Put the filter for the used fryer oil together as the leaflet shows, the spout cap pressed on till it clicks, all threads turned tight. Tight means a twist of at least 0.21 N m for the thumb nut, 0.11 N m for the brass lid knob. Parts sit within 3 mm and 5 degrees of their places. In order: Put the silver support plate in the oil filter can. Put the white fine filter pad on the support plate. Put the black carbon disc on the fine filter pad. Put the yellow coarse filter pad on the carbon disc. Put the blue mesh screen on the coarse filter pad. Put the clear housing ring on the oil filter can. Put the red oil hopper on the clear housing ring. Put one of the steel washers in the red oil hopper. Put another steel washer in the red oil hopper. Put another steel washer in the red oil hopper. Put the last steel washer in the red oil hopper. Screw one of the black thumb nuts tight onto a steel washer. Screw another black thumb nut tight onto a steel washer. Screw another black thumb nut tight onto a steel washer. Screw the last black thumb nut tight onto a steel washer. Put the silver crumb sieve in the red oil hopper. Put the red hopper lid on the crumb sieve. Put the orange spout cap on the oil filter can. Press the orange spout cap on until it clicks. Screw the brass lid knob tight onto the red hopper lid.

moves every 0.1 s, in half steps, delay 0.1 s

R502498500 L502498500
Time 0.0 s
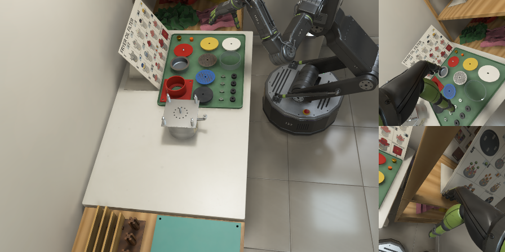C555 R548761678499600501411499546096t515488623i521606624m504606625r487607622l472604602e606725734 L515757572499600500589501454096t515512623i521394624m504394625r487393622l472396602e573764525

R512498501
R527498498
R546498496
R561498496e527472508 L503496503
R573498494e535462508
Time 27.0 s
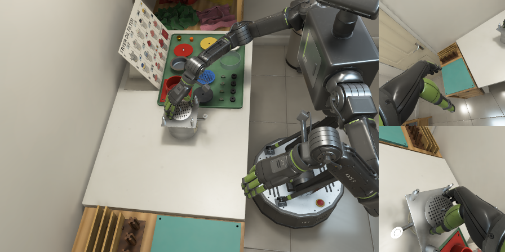C555 R461798480498600499417498445094t515495625i521604625m504603625r488598622l472598605e532758553 L534715354499600500600501507096t515512623i521394624m504394625r487393622l472396602e608722345

Rt500499500i500501500m500501500r500501500l500501500
Rt500497500i500502499m500503500r500504500l500503498
Rt500497500r500505500l500505498
hold
Rt500497499m500501500r500505500l500506497
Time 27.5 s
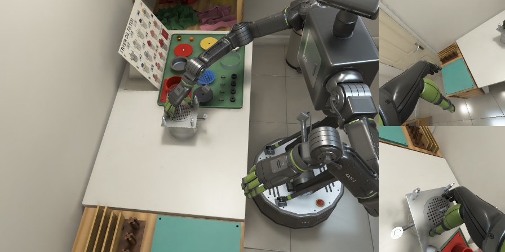C555 R461799480498600499417498445096t515491624i521602625m504605625r488602622l472601604e532759553 L534715354499600500600501507096t515512623i521394624m504394625r487393622l472396602e608722345

Rl500507496
Rl500504498
Rl500501500
Rl500498501
hold
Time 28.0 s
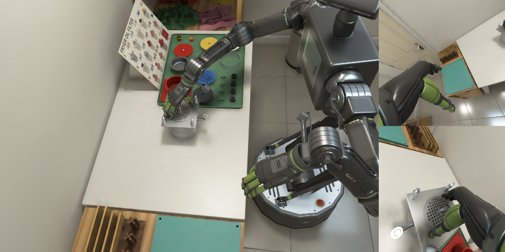C555 R461799480498600499417498445096t515488623i521602625m504606625r487607622l472606601e532759553 L534715354499600500600501507096t515512623i521394624m504394625r487393622l472396602e608722345

hold
hold
hold
hold
hold
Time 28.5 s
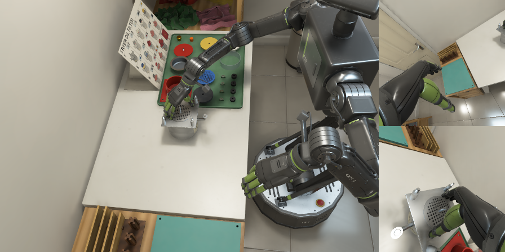C555 R461799480498600499417498445096t515488623i521602625m504606625r487607622l473602604e532759553 L534715354499600500600501507096t515512623i521394624m504394625r487393622l472396602e608722345

hold
hold
hold
hold
hold
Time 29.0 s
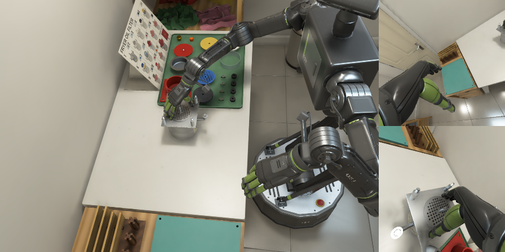C555 R461799480498600499417498445096t515488623i521602625m504606625r487607622l473602604e532759553 L534715354499600500600501507096t515512623i521394624m504394625r487393622l472396602e608722345

hold
R501480502
R501460502
R501440502e485472505
R506428508500504500500e484466509
